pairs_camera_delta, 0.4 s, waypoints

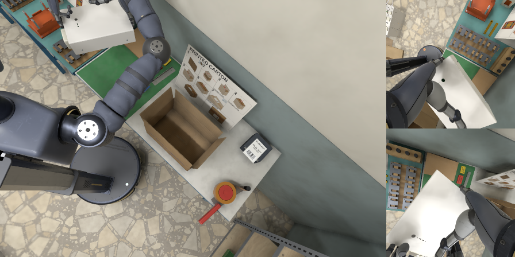R -344 -468 852, -75 45 49, 54 -1 84, 96, tips 15 -36 106, 20 145 95, 1 149 105, -19 143 99, -31 126 82. L -468 -486 842, 56 -7 83, 73 -43 -53, 96, tips 15 36 106, 26 -141 100, 5 -147 107, -14 -141 101, -17 -33 73. Base. Camera 1969, 13 -28 -95

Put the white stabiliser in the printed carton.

R: position x=-21 y=+7 z=-14 rotation rx=-0.4 ry=-2.4 rz=+4.5 thumb thumb_x=+1 thumb_y=+0 thumb_z=+0 index index_x=+6 index_y=-9 index_z=+10 middle middle_x=+2 middle_y=-20 middle_z=+15 ring ring_x=+3 ring_y=-18 ring_z=+15 little little_x=+1 little_y=-1 little_z=+1 | L: position x=+26 y=-6 z=-5 rotation rx=-0.3 ry=+5.3 rz=+3.6 thumb thumb_x=+0 thumb_y=+0 thumb_z=+0 index index_x=-2 index_y=+17 index_z=+14 middle middle_x=-5 middle_y=+17 middle_z=+12 ring ring_x=-5 ring_y=+17 ring_z=+13 little little_x=+0 little_y=+0 little_z=+0 | base forward=+0 left=+0 turn_left=+0.0
